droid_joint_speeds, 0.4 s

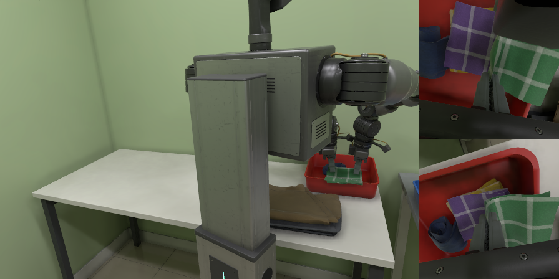R joints 82 21 -110 87 -57 -8 48, 555 -142 95, 10 14 -98, -95 -27 -14, 3. L joints 84 -8 -118 74 -56 -7 99, 530 -52 94, 16 -11 -98, -95 -27 -13, 3. Torso joints 828. Base. Camera -679 -453 636, 70 65 -30, 66 -75 -8

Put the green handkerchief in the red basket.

[-0.09, -0.16, -0.04, -0.41, 0.07, 0.15, -0.20, 0.98, -0.12, -0.01, -0.07, -0.31, 0.12, 0.12, -0.24, 1.00, 0.000, 0.000, 0.000, 0.000]
